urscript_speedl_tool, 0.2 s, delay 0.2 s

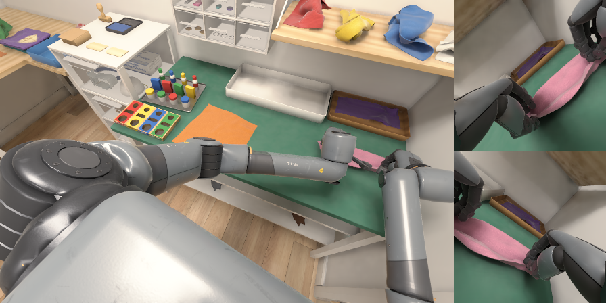R 527 572 313, 11 98 18, 51 -21 83, 0, tips 16 50 120, 24 54 124, 6 56 125, -13 49 121. L 371 581 397, 9 99 14, -52 16 -84, 19, tips 17 -29 123, 25 -65 125, 6 -64 124, -14 -64 121. Base. Camera 612, 0 83 56, 100 0 0

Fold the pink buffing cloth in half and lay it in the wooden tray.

speedl(in_tool([-0.003, -0.010, 0.004, 0.10, -0.01, 0.00]), a=5) # right
rq_move(255) # right
set_thumb([0.000, 0.000, 0.000]) # right
set_index([0.000, 0.000, 0.000]) # right
set_middle([0.000, 0.000, 0.000]) # right
set_ring([0.000, 0.000, 0.000]) # right
speedl(in_tool([0.005, 0.033, 0.001, -0.14, -0.01, 0.05]), a=5) # left
rq_move(205) # left
set_thumb([0.000, 0.000, 0.000]) # left
set_index([0.000, 0.000, 0.000]) # left
set_middle([0.000, 0.000, 0.000]) # left
set_ring([0.000, 0.000, 0.000]) # left
set_base([0.000, 0.000, 0.00])
